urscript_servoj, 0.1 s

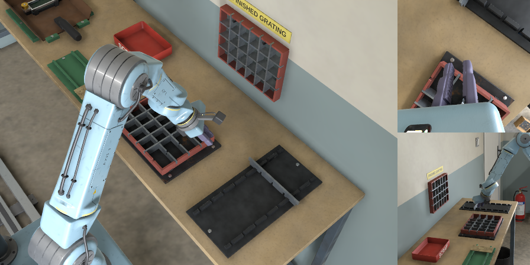R joints -12 30 11 120 -82 44 -66, 536 74 83, 39 -39 -83, -70 -72 1, 16. Torso joints 510. Base. Camera -5 -535 1145, 40 48 -78, 77 -64 0
servoj([-0.2079, 0.5183, 0.1899, 2.1022, -1.4314, 0.7748, -1.1526])
rq_move(198)
set_torso([0.510])
set_base([0.000, 0.000, 0.0000])

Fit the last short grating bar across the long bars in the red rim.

servoj([-0.1662, 0.5481, 0.1661, 2.0334, -1.3498, 0.8378, -1.1834])
